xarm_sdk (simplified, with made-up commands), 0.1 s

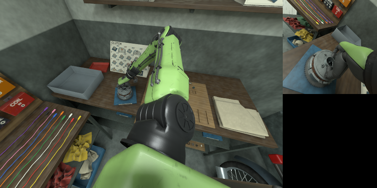R 419 -481 88, 1 -1 -100, 90 44 0, 21, tips 16 22 106, 17 70 107, 6 45 63, -10 43 56. Base. Head -66 52. Camera 81 -69 682, 25 -56 -79, -91 -41 0
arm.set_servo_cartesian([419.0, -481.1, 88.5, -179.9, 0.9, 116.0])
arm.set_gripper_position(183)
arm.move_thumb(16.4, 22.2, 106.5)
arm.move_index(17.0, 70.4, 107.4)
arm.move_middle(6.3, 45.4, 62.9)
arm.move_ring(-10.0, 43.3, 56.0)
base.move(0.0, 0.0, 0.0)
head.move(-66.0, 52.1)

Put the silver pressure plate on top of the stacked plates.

arm.set_servo_cartesian([419.0, -481.4, 84.3, -179.9, 0.9, 116.0])
arm.set_gripper_position(46)
arm.move_thumb(16.7, 27.6, 104.5)
arm.move_index(18.1, 63.6, 105.5)
arm.move_middle(6.3, 45.5, 62.9)
arm.move_ring(-10.0, 43.4, 56.0)
